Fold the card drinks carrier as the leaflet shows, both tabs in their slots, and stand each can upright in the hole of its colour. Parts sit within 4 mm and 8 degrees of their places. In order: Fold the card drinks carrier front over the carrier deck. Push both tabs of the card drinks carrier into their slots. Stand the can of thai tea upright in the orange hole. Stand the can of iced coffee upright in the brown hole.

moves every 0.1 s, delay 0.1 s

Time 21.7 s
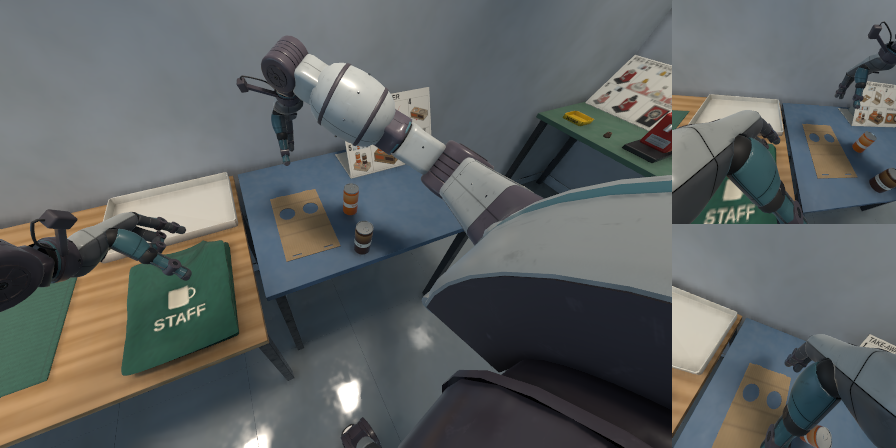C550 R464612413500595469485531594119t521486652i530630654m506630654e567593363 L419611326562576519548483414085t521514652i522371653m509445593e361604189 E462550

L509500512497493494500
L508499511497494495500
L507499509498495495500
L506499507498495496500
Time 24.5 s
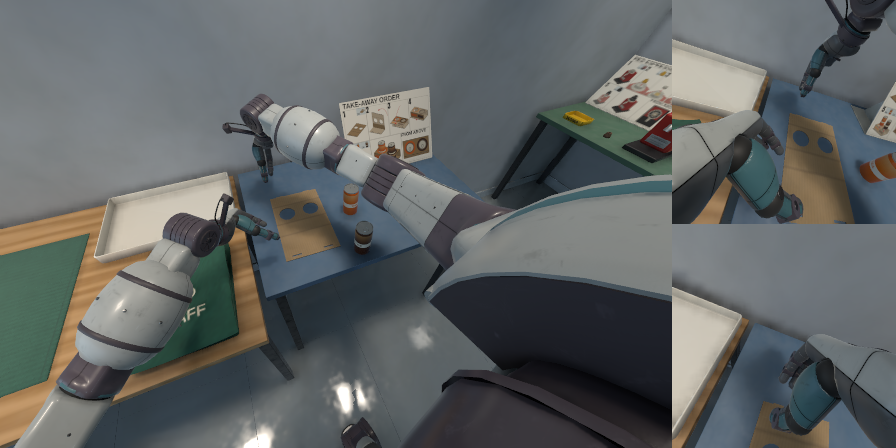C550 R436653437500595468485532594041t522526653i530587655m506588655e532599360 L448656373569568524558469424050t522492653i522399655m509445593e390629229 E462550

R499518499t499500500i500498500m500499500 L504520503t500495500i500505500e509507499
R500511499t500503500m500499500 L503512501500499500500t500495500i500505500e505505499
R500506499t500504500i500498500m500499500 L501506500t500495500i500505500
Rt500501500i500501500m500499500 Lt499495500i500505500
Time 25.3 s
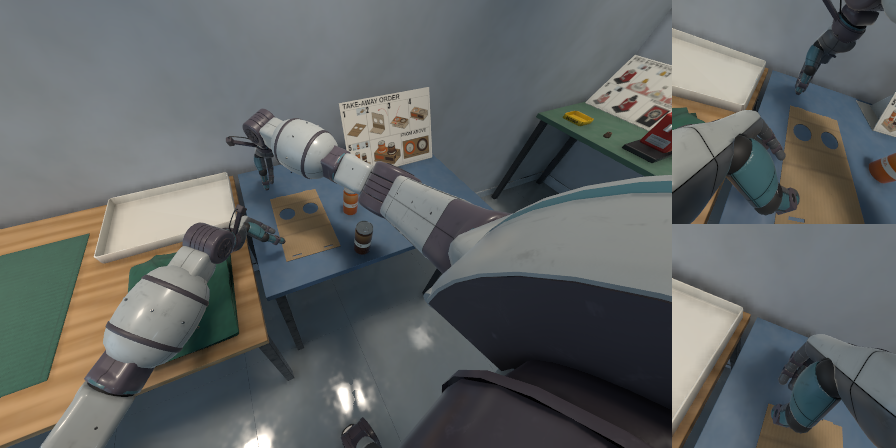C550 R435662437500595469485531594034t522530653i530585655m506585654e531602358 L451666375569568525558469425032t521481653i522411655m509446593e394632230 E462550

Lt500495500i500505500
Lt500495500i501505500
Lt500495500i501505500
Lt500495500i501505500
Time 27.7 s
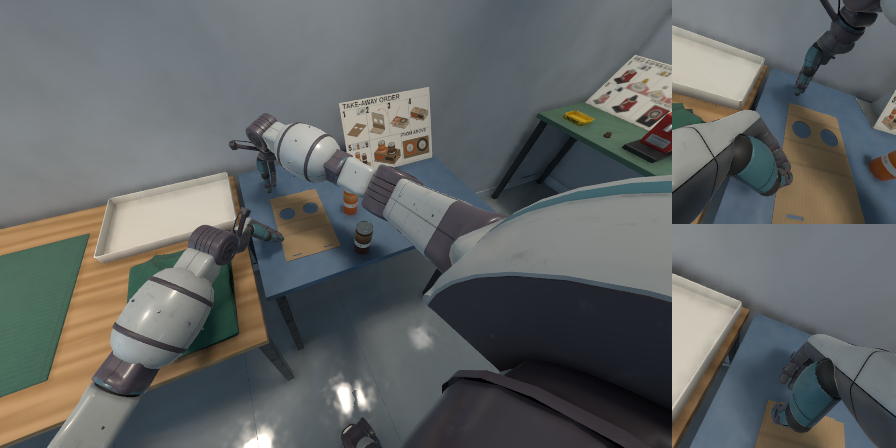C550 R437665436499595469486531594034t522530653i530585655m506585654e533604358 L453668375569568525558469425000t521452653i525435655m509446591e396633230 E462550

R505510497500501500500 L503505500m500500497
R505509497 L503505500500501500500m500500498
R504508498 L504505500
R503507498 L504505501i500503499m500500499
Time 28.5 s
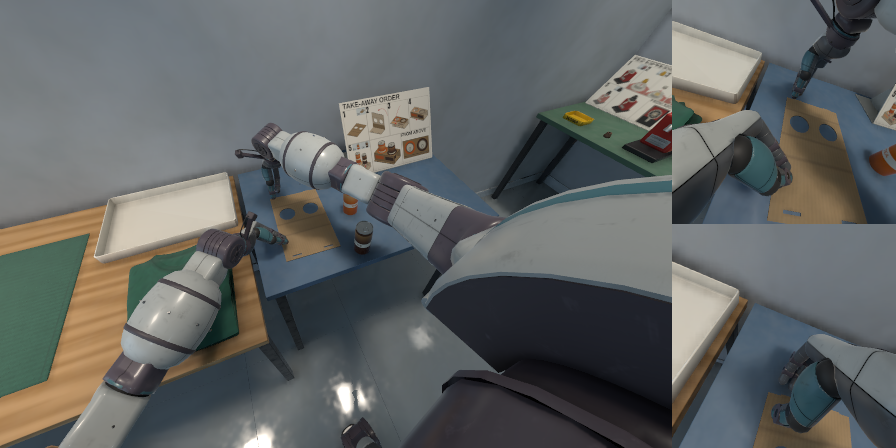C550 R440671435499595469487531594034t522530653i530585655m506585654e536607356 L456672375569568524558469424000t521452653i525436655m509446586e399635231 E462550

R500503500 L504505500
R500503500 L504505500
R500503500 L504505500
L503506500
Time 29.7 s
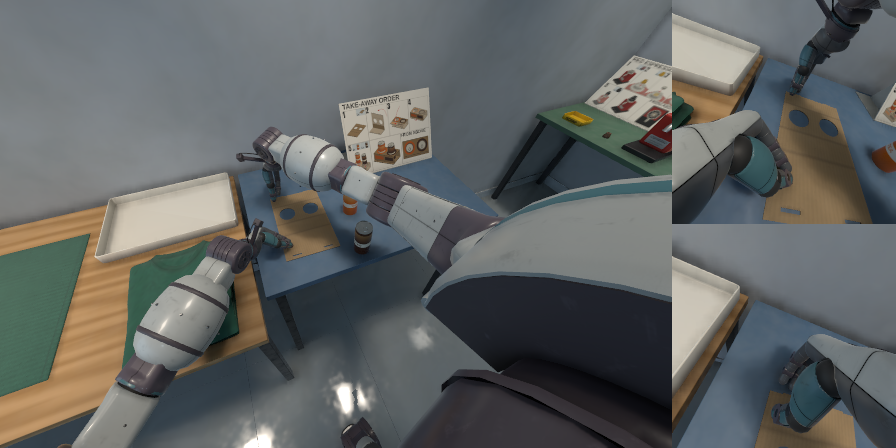C550 R440674435499595469487531594034t522530653i530585655m506585654e535608356 L458678377569567526557470424000t521454653i526440653m509446586e401636232 E462550

Lt501490497i500502500
Lt501484495i501507497m500499498
L502512498498501501500t502483495i501508497m500500496
hold
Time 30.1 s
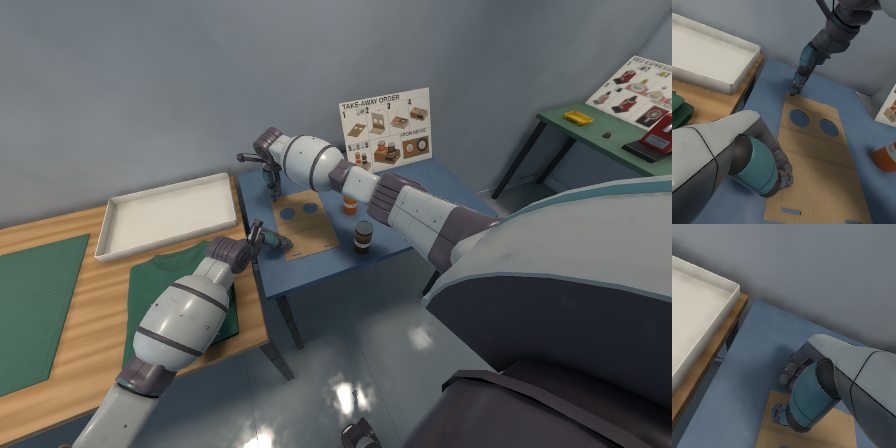C550 R440674435499595469487531594034t522530653i530585655m506585654e536608356 L458678377570567526558469424000t521455653i527441653m509446585e401637231 E462550

R499498503 Lm500500496
R499498504 Li500508497
Lm500499498
Lt501482495i500509496m500499498
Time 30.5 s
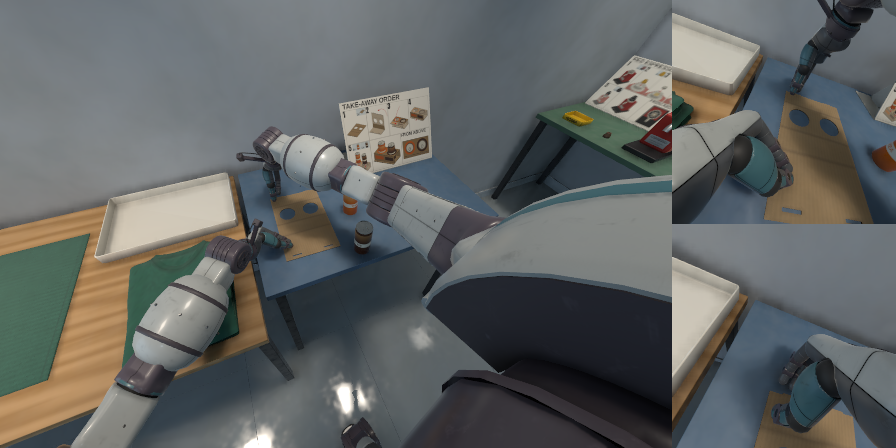C550 R440674435499595469487531594034t522530653i530585655m506585654e535607356 L458678376570567525557469424000t522454654i527441654m509445580e401636231 E462550

Lt501487497i500504499m500499500
Lt501489497i500502499m500500501
L502513497t502482494i501509496
L502514498
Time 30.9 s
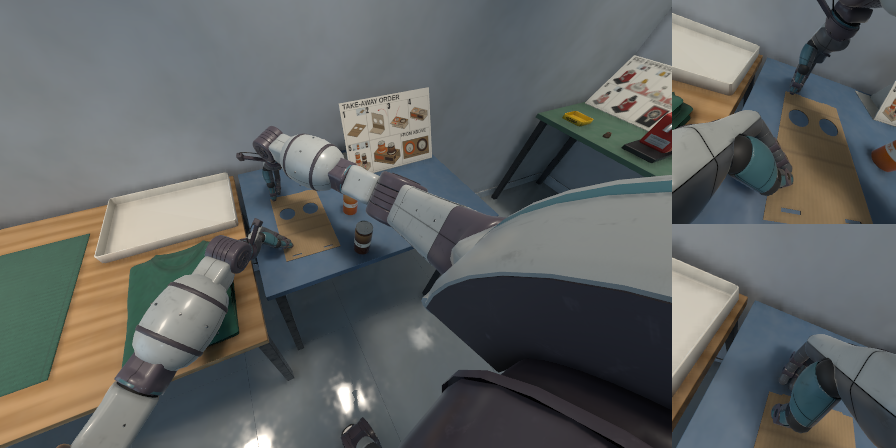C550 R440674436499595469487531594034t522530653i530585655m506585654e535607357 L458678377570567525557469424000t521454654i527440653m509444580e401636232 E462550

Lm500500499
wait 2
R499501501 L502514497
R499503501
R499504501
R500505502
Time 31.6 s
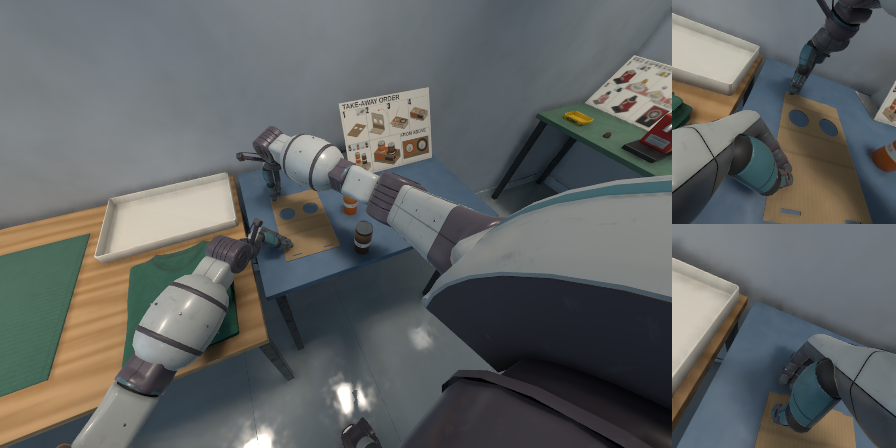C550 R440674436499595469487531594034t522530653i530585655m506585654e535607356 L458678377570567525557469424000t521454654i526441653m509445579e401636232 E462550

R500505502
R500501501
hold
hold
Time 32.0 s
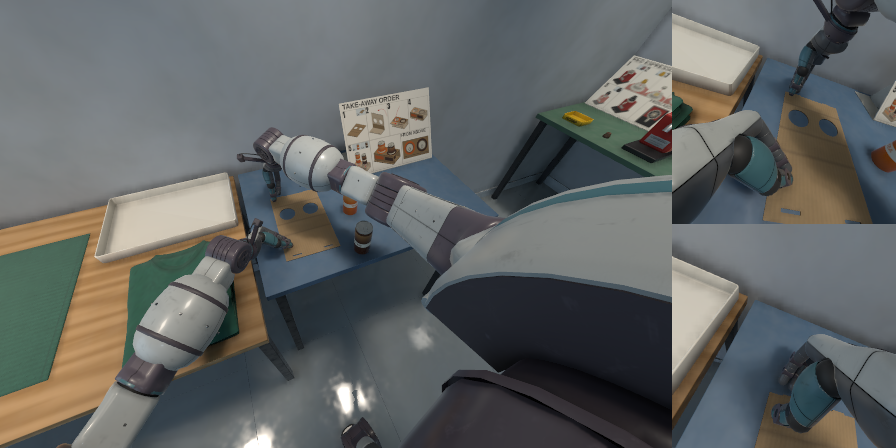C550 R440675436499595469487530594033t522530653i530584654m506585654e535608356 L458678377570567525557470424000t521454654i526441653m509445579e401636232 E462550

hold
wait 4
R500500500499501501500i501501500
R501500498
R502500496
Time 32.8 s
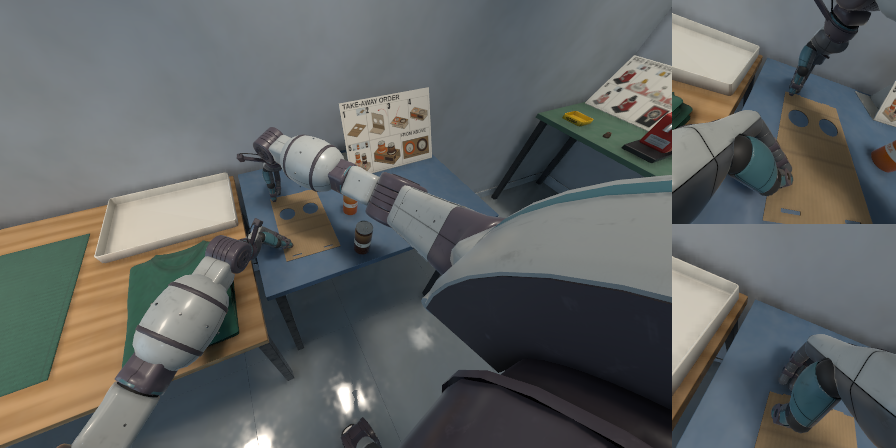C550 R440674435498595468487531594034t522530653i530586655m506585654e536608356 L458678377570567525557469424000t521454654i526441653m509445579e401636232 E462550

R502501495
R502500495i499499500 L502515497
R502501496
hold
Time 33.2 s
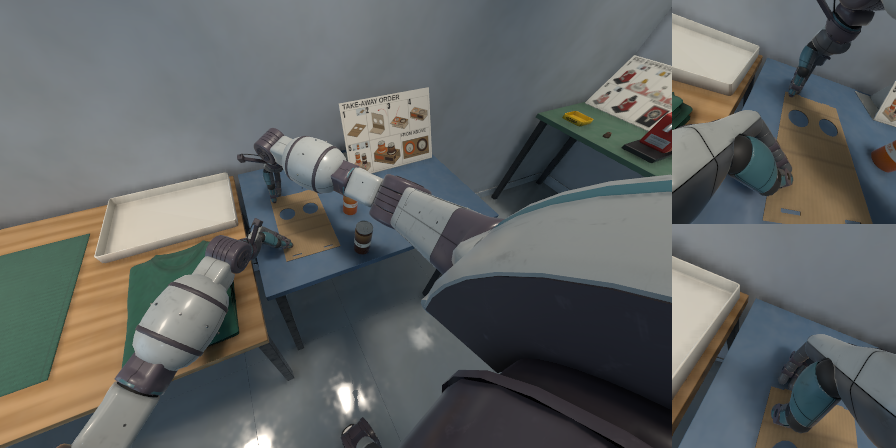C550 R441674433498595469487531594035t522530653i530586655m506586654e538609356 L458678377570567525557470424000t521454654i526441653m509445579e401636232 E462550

hold
R500503500
Rm500497499
Rm499496499
hold
R500501500499500499500m499495499
R500499500499500497500m500495499
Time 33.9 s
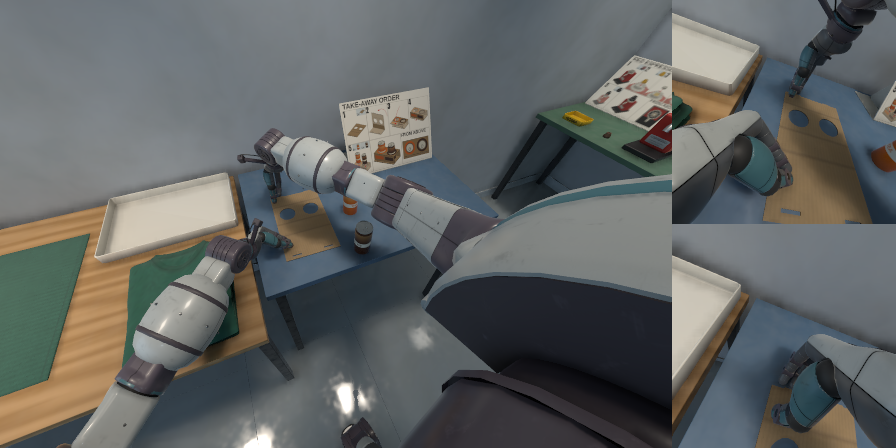C550 R441674433498595469487531594035t522530653i530585655m505588655e539609356 L458678377570567525557469424000t521454654i526441653m509445579e401636232 E462550

R498497500500500494500m500494499
R496496500501500490500
R494496500501500486500m500493498
R493497499502500482500
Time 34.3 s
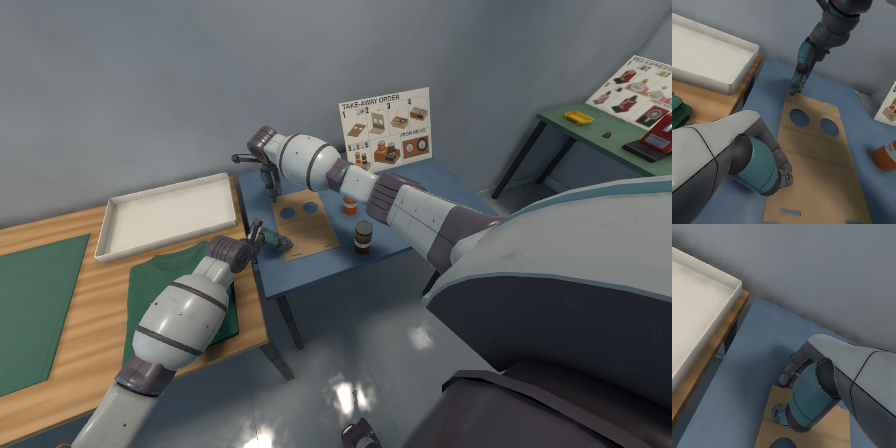C550 R440672432510595470490531595035t522530653i530585655m505587655e532606357 L458678377570567525557469424000t521454654i526441653m509445579e401636232 E462550

R493497499502500480500m500493498
R493498498502500479500
R494498498502499479500m501493498
R494498497503497480500
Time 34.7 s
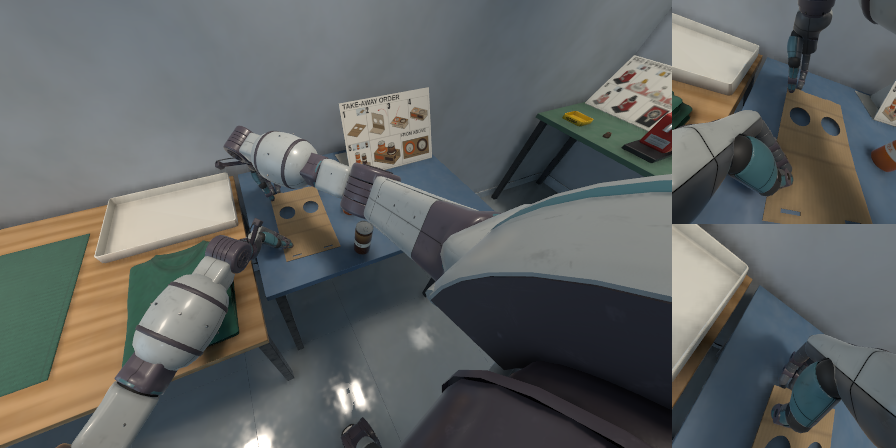C550 R439670432532590472498530595035t522530653i530585655m505586655e519601357 L458678377570567525557469424000t521455654i526441653m509445579e401636232 E462550

R496498496503495481500
R497499495503493482500m500494498
R498499495503490484500
R500499494503487487500m500494498
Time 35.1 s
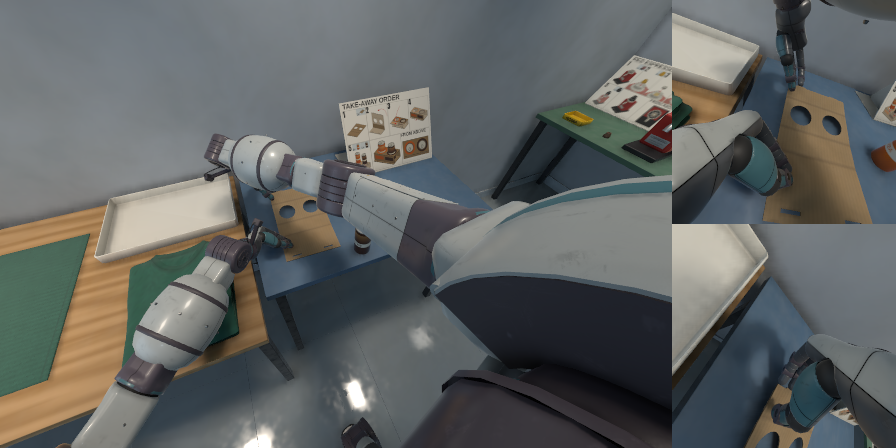C550 R439668431556580480497527596034t522530653i530585655m506585655e505596355 L458678377570567525557469424000t521455654i526441653m509445579e401636232 E462550

R502499494502484492500
R504500493501482497500e531506509
R506500494500481499500
R506500494499481500500
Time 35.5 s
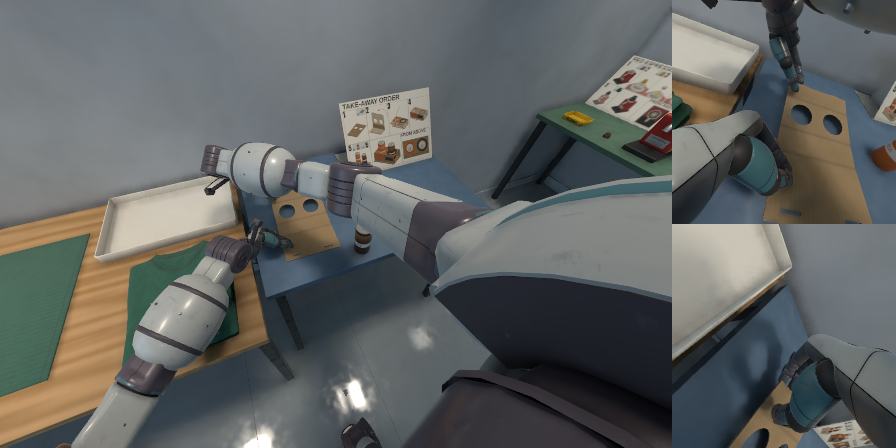C550 R440667429566575497477524594034t522530653i530585655m506585654e510598356 L458678377570567525557469424000t521455654i526441653m509445579e401636232 E462550

R505499496499481500500
R504497498499481500500
R504495499499482500500
R504493500498483500500m500497499
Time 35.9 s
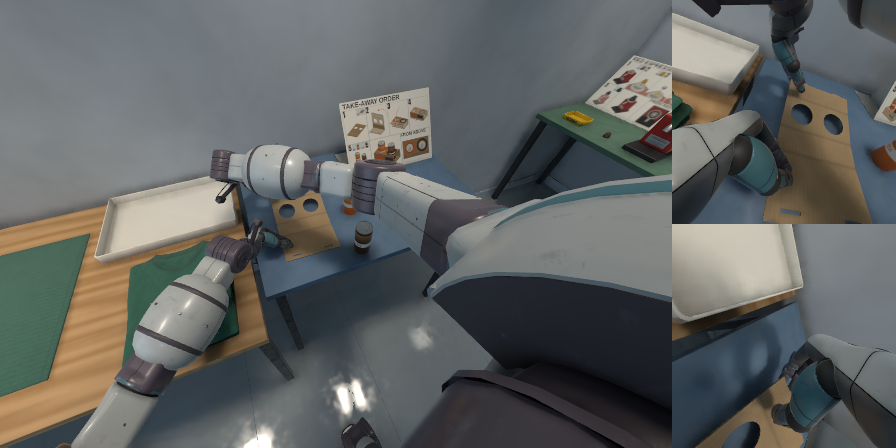C550 R442665429565575515452524584034t522530653i530587655m506582654e524599360 L458678377570567525557469424000t521455654i526441653m509445579e401636232 E462550

R503491499498488501500m500499499
R503489499498493502500i500497500
R503487498497496502500m500504501
R503485497495498503500e513492506
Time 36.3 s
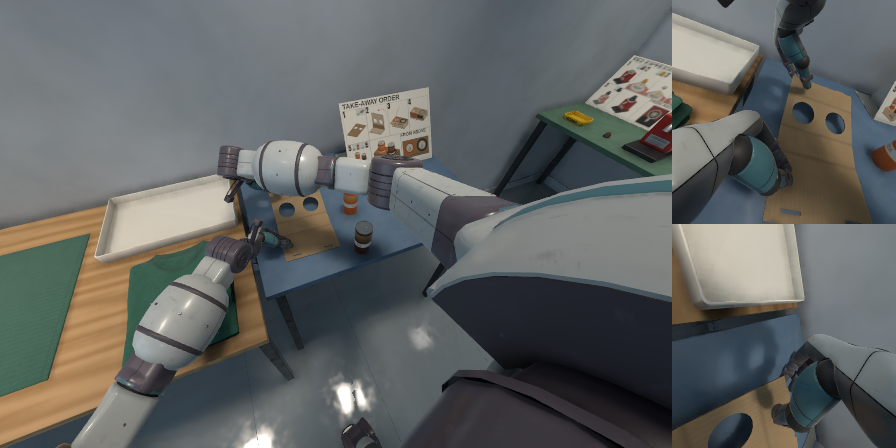C550 R443661429560576524439525575032t522530653i530586655m506581653e533598362 L458678377570567525557469424000t521455654i526441653m509445579e401636232 E462550

R504483495493499505500i501497499m500504502e515491506
R505481494492500506500
R507481494489501508500
R507482493487503510500i500498499
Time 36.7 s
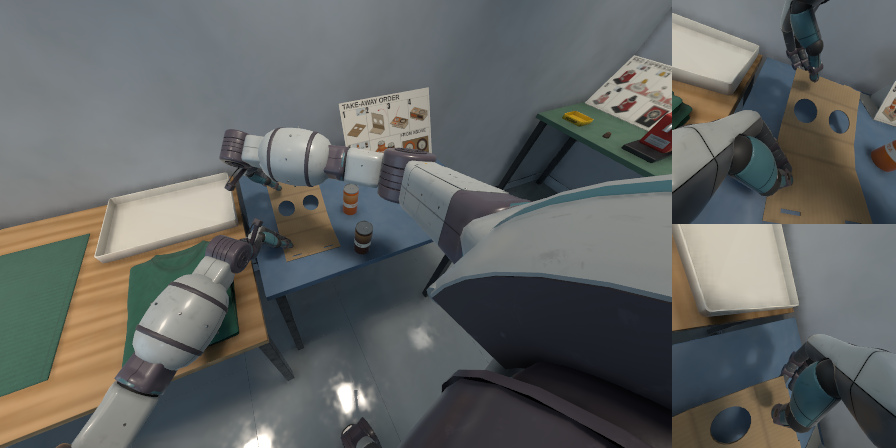C550 R444653426554582518436527572034t522530653i531585655m506585655e540595364 L458678377570567525557469424000t521455654i526441653m509445579e401636232 E462550

R507483493487505511500
R507485492487508511500i499498500
R507487491489512510500
R506489490491514508500
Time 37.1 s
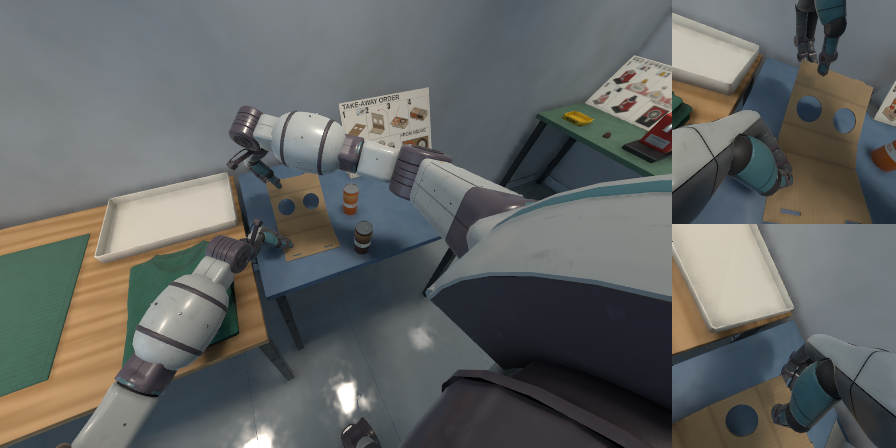C550 R447646421541591499438529572034t522530653i530585654m506585655e547594365 L458678377570567525557469424000t521455654i526441653m509445579e401636232 E462550

R504492491493512506500
R503496494495509504500
R501499498497505502500
R500501500i500499499
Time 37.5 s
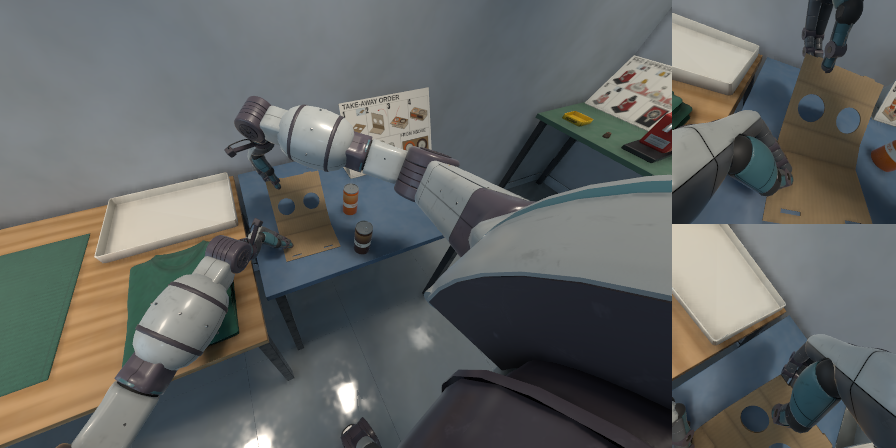C550 R448643417532594485447531579034t522530653i530585655m506585655e551595364 L458678377570567525557469424000t521455654i526441653m509445579e401636232 E462550

hold
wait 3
R499503501i500498500
hold
hold
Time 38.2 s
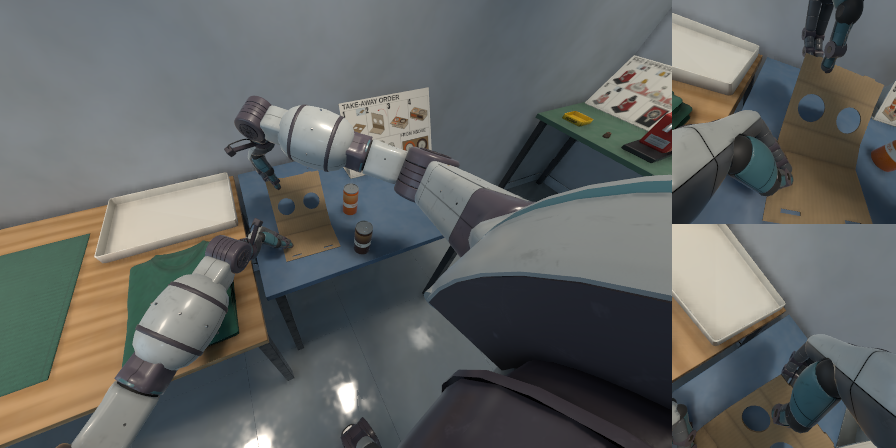C550 R448643417532593485447531579034t522530653i530585654m506585655e551595364 L458678377570567525557469424000t521455654i526441653m509445579e401636232 E462550

R500502501
hold
Ri500499501
R502499497499502501500
R506496492499505502500
R512491484498509503500e519500499
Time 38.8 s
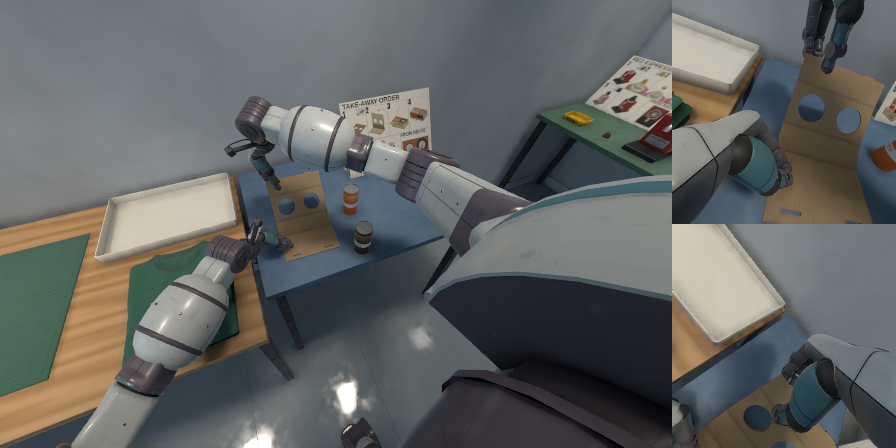C550 R448643415531594484449531580035t522530653i530586656m506585655e552595364 L458678377570567525557469424000t521455654i526441653m509445579e401636232 E462550

R518487475496513505500i500497499e526500498
R521485468495515506500
R523486464495514506500
R522491461496512506500i500498499
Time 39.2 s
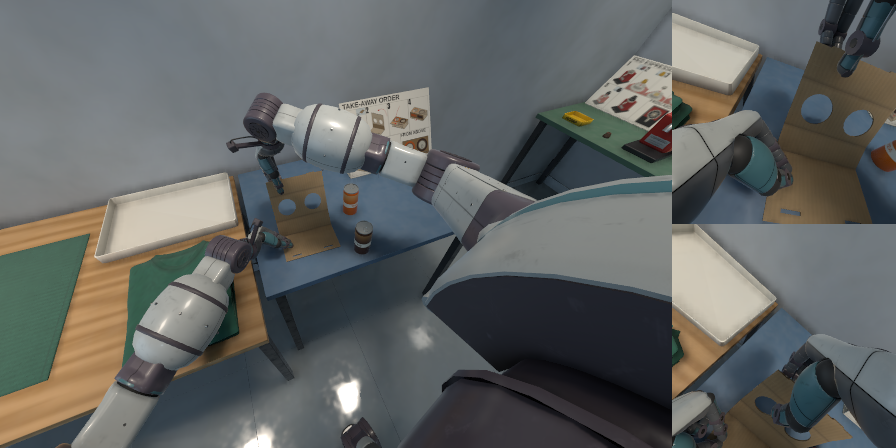C550 R455637404520595476461530587034t522530653i530585655m506585655e562596362 L458678377570567525557469424000t521455654i526441653m509445579e401636232 E462550

R522495459496510505500
R520500457497506503500
R518503457498503501500
R515507458e521502493
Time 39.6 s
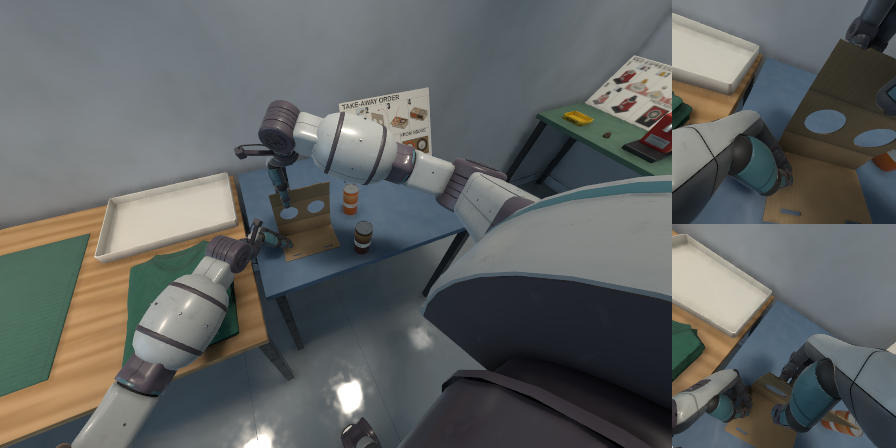C550 R463635386510595472470530590034t522530653i530584654m506585655e576599358 L458678377570567525557469424000t521455654i526441653m509445579e401636232 E462550

R514510460498500499500
R510510469i499500500
R507508480
R503505492i500501500
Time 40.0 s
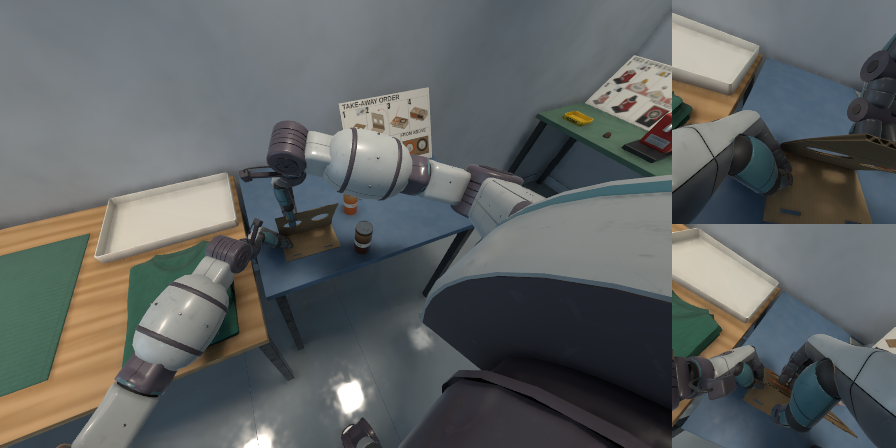C550 R468637371510595471470531590034t522530653i529584654m506586655e584600355 L458678377570567525557469424000t521455654i526441653m509445579e401636232 E462550

Rm500499499
R499502501
hold
Rm500498500
R501502497
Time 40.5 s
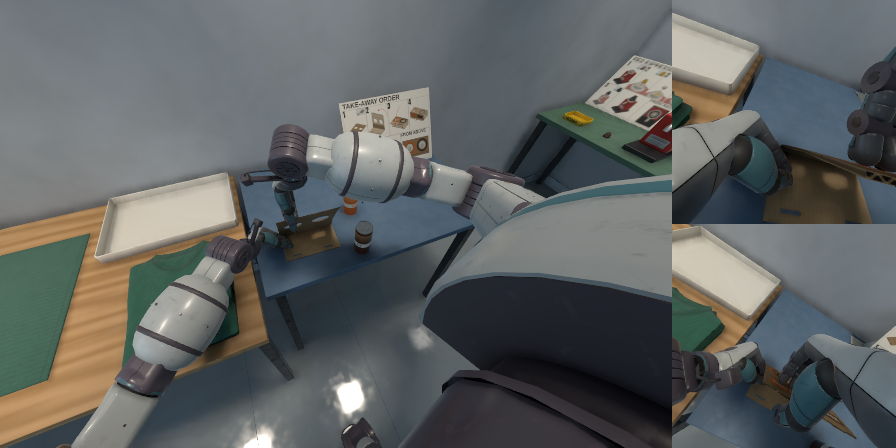C550 R469638369510595470470531590034t522530653i530585654m506586654e584601354 L458678377570567525557469424000t521455654i526441653m509445579e401636232 E462550

R503503492
R506508484500499500500
R509514478m500497499
R509524478499499500500
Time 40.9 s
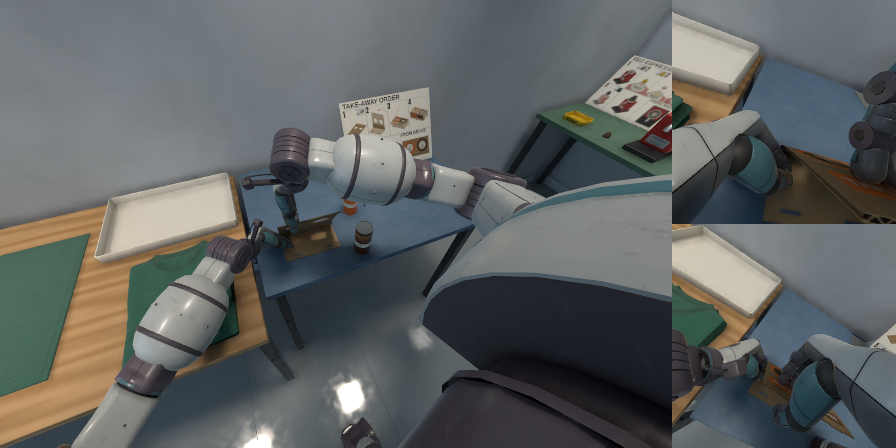C550 R470639366510595471470531590035t522530653i530585654m506587655e586601353 L459678377570567525557469424000t521455654i526441653m509445579e401636231 E462550

R506531484
R502533497498499500500m500497499
R497530511498497501500
R493523525497495502500i500502501m500501501
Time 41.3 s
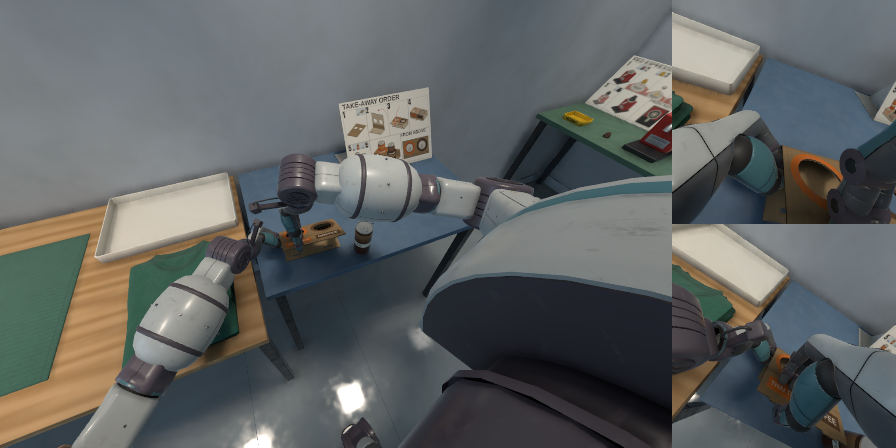C550 R472650359511595470468532589033t522530653i530584654m506584654e590604350 L458678377570567525557469424000t521454654i526441653m509445579e401637232 E462550

R491517534495493503500m500502501e498496503
R490513538495493503500t499506499
R490510535495494503500t500502500i500503501
R492508526497496502500i500501500 L501515498
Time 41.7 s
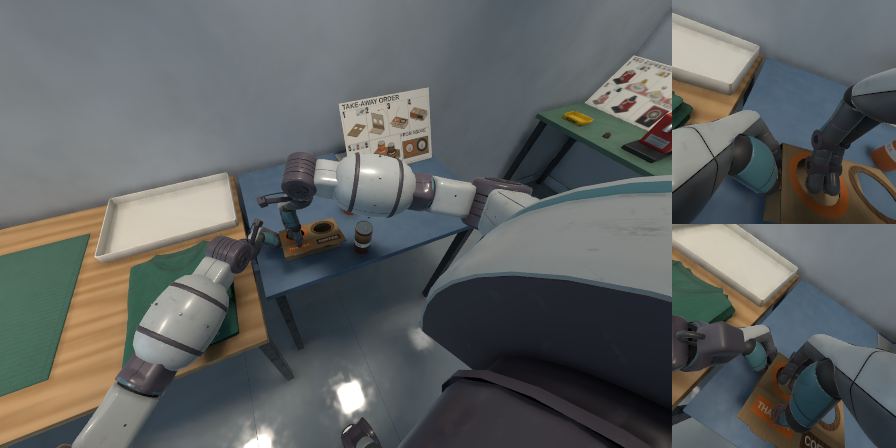C550 R469657370511593465460536584035t522530653i530585655m506585654e589604350 L458678377570567525557469424000t521455654i526441653m509445579e401636232 E462550

R495504518498497502500t500501500i500499500
R498503510
hold
hold
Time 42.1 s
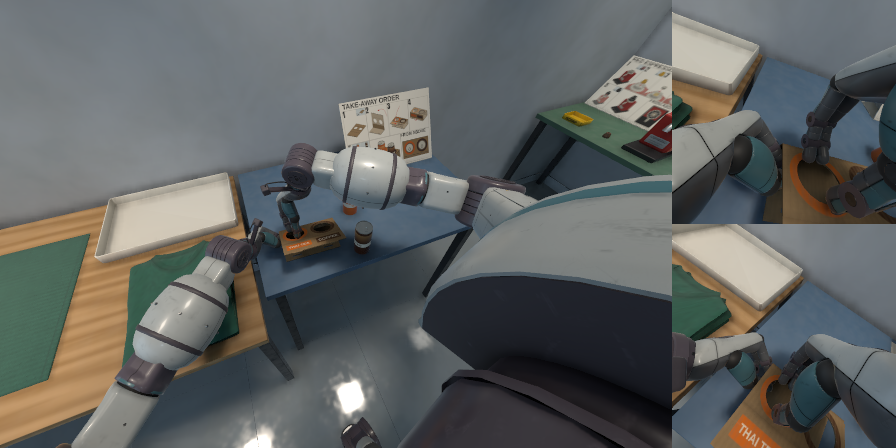C550 R467658378510592462455538581034t522530653i530585655m506585654e586604351 L458678377570567525557469424000t521455654i526441653m509445579e401636232 E462550

Ri500501500m500501500
Rt500501500
R500506500
R501509498499501499500i500502500m500502501
R503511493
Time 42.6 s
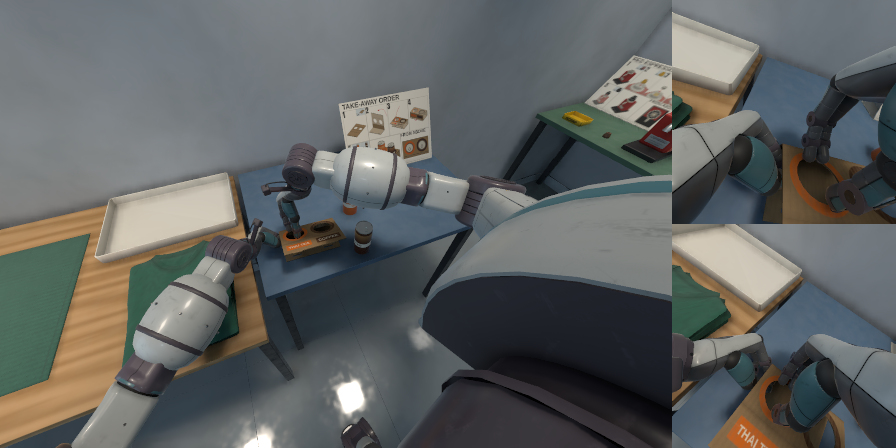C550 R467659378510592462455538581033t522531653i530584654m506584654e586604351 L458678377570567525557469424000t521455654i526441653m509445579e401636232 E462550

R505512488 L501516498
R507512482500500500500
R508512479502500502500i501503500m499504502
R507512481506501503500t500499500
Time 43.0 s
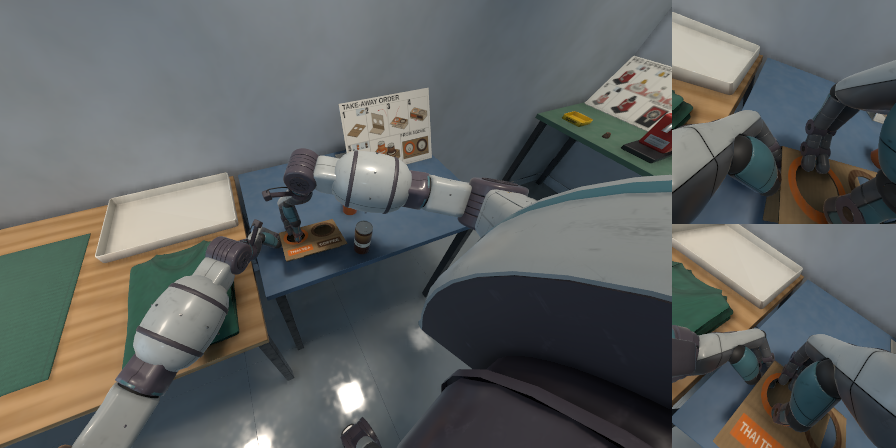C550 R468661374510593463455537581032t522531653i530585654m506583653e588605350 L458679377570566526557470424000t521455654i526441653m509445579e401637232 E462550

R506512483510502505500i500499500m499504501
R506514485513503506500t501493501 Li501508497
R504514486515504507500t501489502m500499500
R503515488517505507500t502485503m501498499e516508485
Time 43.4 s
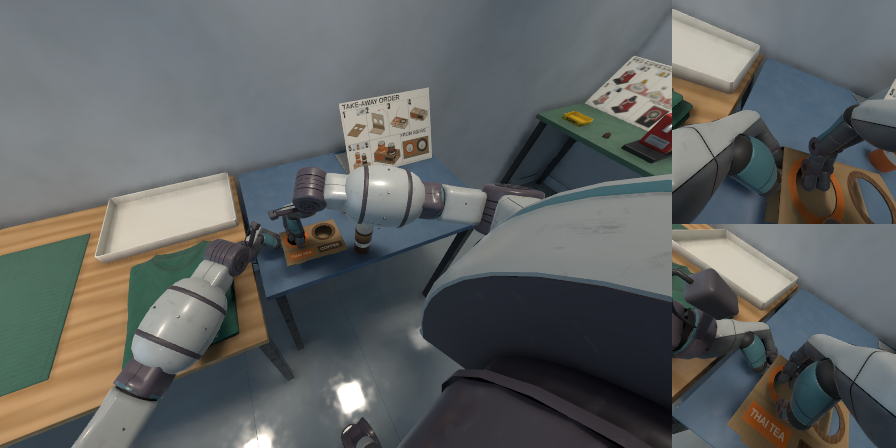C550 R471662369503597477455522587025t520541651i530586654m505588655e596605346 L458679377572564527556469423000t522456654i527442653m509445579e401637230 E462550

R502516490518505506500t503482504
R501516491518505506500t504479505 L504514499
R500516492518504506500t504477505m500499500 L505514499
R499516493519504506500t505475505 L505515499
